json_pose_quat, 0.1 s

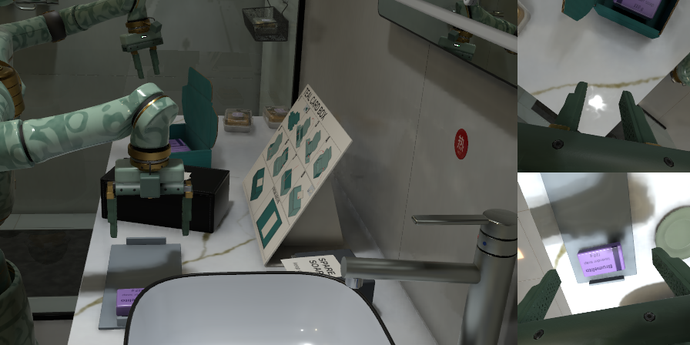R 304 -656 136, 0 1 -100, 96 -29 0, 110. L 582 213 190, 17 -12 -98, -98 -11 -16, 40. Base. Camera -16 -1657 658, 43 82 -37, 89 -45 5
{"right": {"position": [0.304, -0.656, 0.136], "rotation": [0.004, -0.804, -0.595, -0.003], "gripper": 0.110}, "left": {"position": [0.582, 0.213, 0.190], "rotation": [0.014, -0.737, 0.667, -0.106], "gripper": 0.040}, "base": [0.000, 0.000, 0.000]}

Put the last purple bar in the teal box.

{"right": {"position": [0.287, -0.693, 0.102], "rotation": [0.000, -0.806, -0.592, 0.000]}, "left": {"position": [0.582, 0.213, 0.191]}}
